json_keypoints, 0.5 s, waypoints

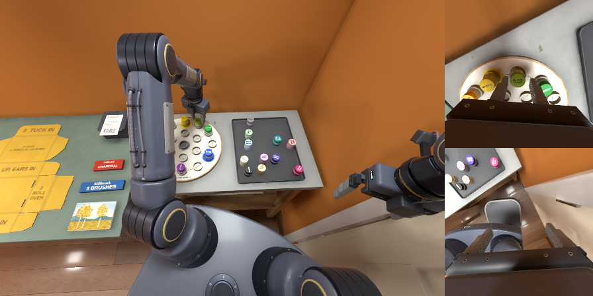R 261 -228 314, 0 0 -100, 0 -100 0, 110. L 518 343 72, 0 0 -100, -8 -100 0, 44. Base. Head 22 58. Camera 36 26 730, 49 20 -85, 38 -93 0
{"right": {"points": [261.6, -228.2, 433.6, 261.4, -163.1, 313.7, 261.4, -293.1, 313.6]}, "left": {"points": [517.9, 342.7, 191.8, 515.6, 311.0, 71.8, 520.7, 374.4, 71.8]}, "base": [0.0, 0.0, 0.000], "head": [0.386, 1.015]}

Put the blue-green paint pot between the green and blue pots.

{"right": {"points": [261.4, -228.9, 433.4, 261.2, -163.8, 313.5, 261.3, -293.8, 313.4]}, "left": {"points": [542.3, 163.1, 209.9, 536.8, 132.1, 89.8, 547.9, 194.8, 90.0]}, "base": [-0.2, 0.0, 0.000], "head": [0.385, 1.014]}
